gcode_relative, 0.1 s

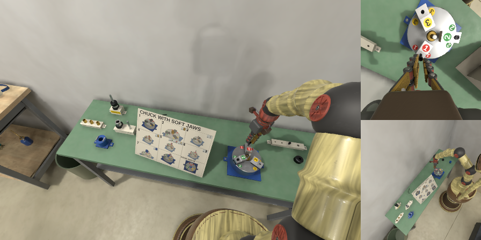R 551 -73 146, 0 0 -100, -58 81 0, 11. Base. Camera 50 206 922, 58 12 -81, 21 -98 0

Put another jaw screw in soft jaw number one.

G91 G1 X0.1 Y-0.7 Z-2.4 A0.0 B0.0 C0.0 S0.0
